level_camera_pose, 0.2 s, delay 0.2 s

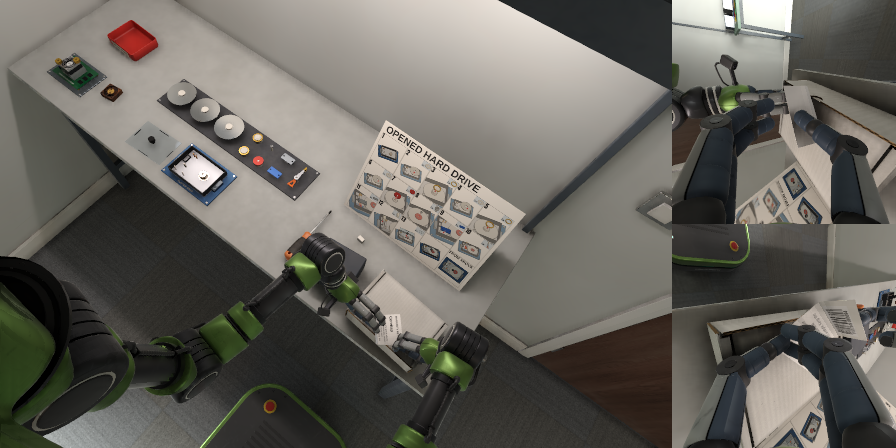R 212 1104 178, -58 76 30, -60 -64 48, 0, tips 0 -2 143, 12 5 146, -12 5 147. L 138 1045 223, 67 44 -60, -33 90 30, 21, tips 0 20 146, 12 -19 147, -12 -17 146. Base. Camera 2034, 4 91 42, 100 -5 0
R553776294442576530440436548000t500500500i500500500m500500500 L535761306567544440467590530021t500500500i500500500m500500500 B500500500

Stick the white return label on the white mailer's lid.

R553777294442576530440436548000t500501500i500498499m500495498 L536762308563544436469590531021t500499500
